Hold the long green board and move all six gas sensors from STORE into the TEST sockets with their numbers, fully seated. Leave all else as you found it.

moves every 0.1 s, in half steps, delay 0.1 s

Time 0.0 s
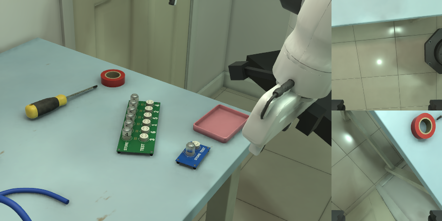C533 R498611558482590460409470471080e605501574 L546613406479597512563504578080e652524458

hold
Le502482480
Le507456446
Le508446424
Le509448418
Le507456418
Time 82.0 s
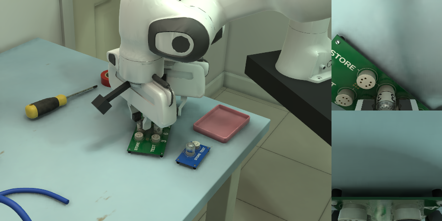C533 R502650479493590457599500484074e538546591 L492645460500600500441500581022e604562430

Le501502506
hold
L500500500
L498500498502500500477
hold
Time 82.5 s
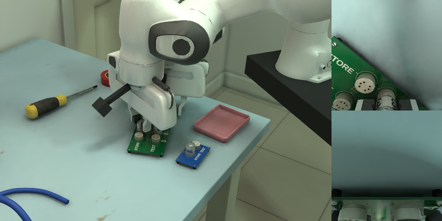C533 R502650479493590457599500484074e538546591 L492646460500600500442500581022e604562430

hold
hold
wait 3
R502522500
R502526500 L498498502
R502528500 L498492502
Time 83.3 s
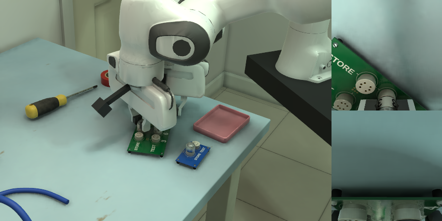C533 R502650479493590456599500484074e538546591 L492646460500600500441500581018e604562430

L498486502
L498478502
R502524500 L498470502
R502516500 L498470500
R500506500 L502486498
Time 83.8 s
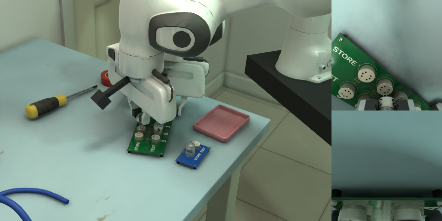C533 R502650479493590456599500484074e538546591 L492640461499600501442499581018e605560430

L502496498
R500504500 L500496500
hold
hold
L502502498500492500500
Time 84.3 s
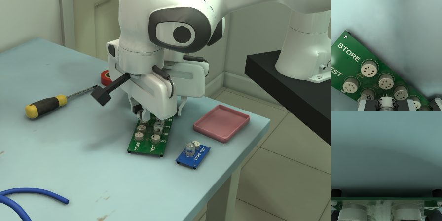C533 R502650479493590456599500484074e538546591 L492639460500600501442500581018e605559430

L505502497500478500500
L506500493500462500500
L508498490500448500500
L513498486498436500500
L516500485498428500500
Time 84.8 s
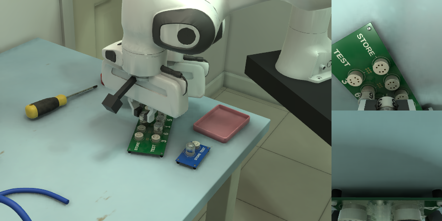C533 R502650479493590456599500484074e538546591 L494639458500600500413500550018e607555431

L516500485500420500500e515476516
L516500483500418500500
L515500487498420502500
L516500485498424500500
L513500486500432500500
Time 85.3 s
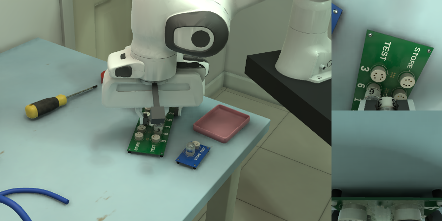C533 R502650479493590456599500484074e538546591 L498639454499600500402499481018e610549434

L511500488500442500500
L508506493498460500500
L505512497500476500500
L503516497500488500500
L501514496
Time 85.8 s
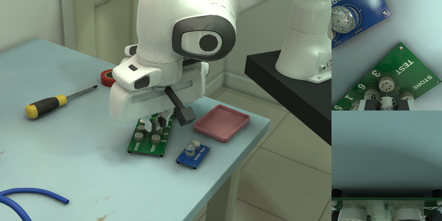C533 R502650479493590456599500484074e538546591 L501641452499600500418499442018e612547435

L500510502
L500504500
hold
hold
L502504500
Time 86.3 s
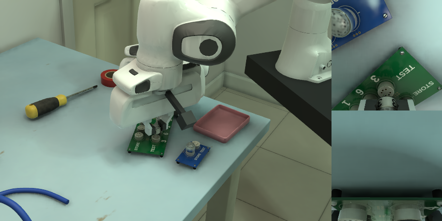C533 R502650479493590456599500484074e538546590 L501643452499600500418499442018e611548435

L502506500
L502508500
L500508500
L500510500
L502512500
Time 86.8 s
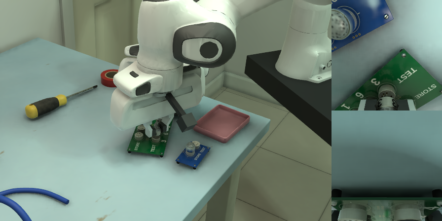C533 R502650479493590456599500484074e538546590 L501644452499600500418499442017e611548436

L502516500
L502520498
L504526499
L504530499
L504530499
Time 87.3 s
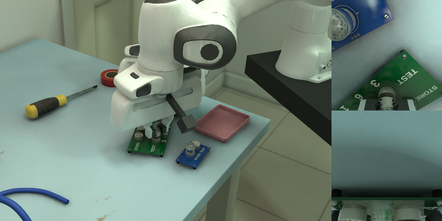C533 R502650479493590456599500484074e538546590 L501645452498600500418499442017e611548435

hold
L504522499
L502512498
L502508498
L500504498
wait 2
R500504500500500500510 L500504500500500500510
L500504500500500500505
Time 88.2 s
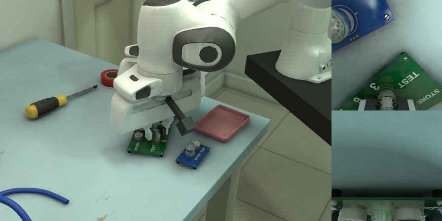C533 R502650479493590456599500484074e538546590 L501646452499600500419499442017e611549435

hold
hold
R500498500 L500498500
R500490500 L500490500
R500480500 L500484498500500500540
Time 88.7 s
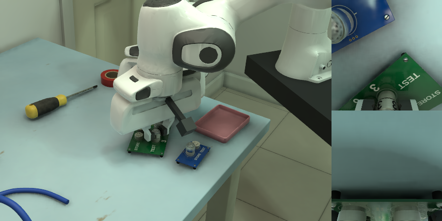C533 R502650479493590456599500484080e538546590 L501646452499600500418499442022e611549435

R500474500 L500476498500500500540
R506468511 L506468489507500506540e515468495
R518462532502500498500 L516460475519500514540
R529456555e544460552 L525456458531500519540
R538456572502500500500e558456566 L527456449538500524536
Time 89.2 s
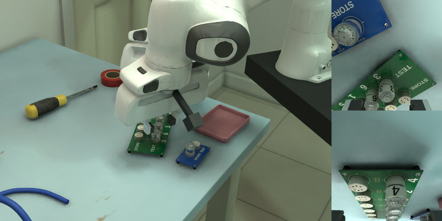C533 R504641484493590457599500484080e542540595 L503638448492599510418499442055e614541433

R537456573 L529456453536500524500
R533454556502500498500 L524456462529500518500
R519466535 L514468474518500512500
R507486516 L506486489
hold
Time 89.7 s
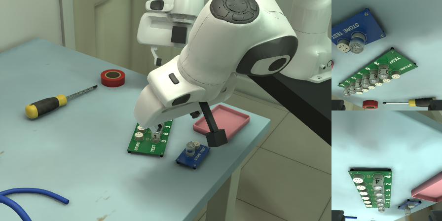C533 R512630499493591459599501484080e558530609 L509627438475591534418499442080e623525419

hold
hold
L500500500502500500500
hold
R500498500
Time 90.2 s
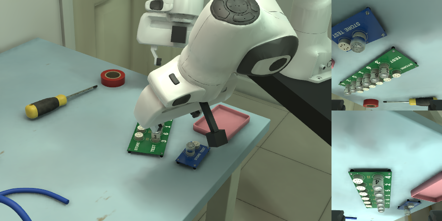C533 R512630499493591459599500484080e558530610 L509627438475591534418500442080e623525419

hold
hold
hold
hold
hold
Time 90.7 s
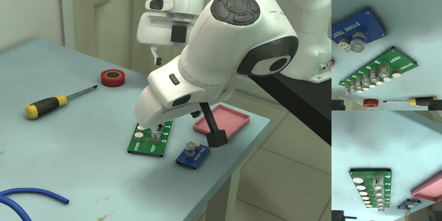C533 R512630499493591459599500484080e558530610 L509627438475591535418500442080e623525418

hold
hold
hold
hold
hold
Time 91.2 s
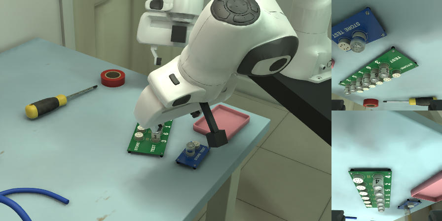C533 R512630499493591459599500484080e558530610 L509627438475591535418500442080e623525418

done
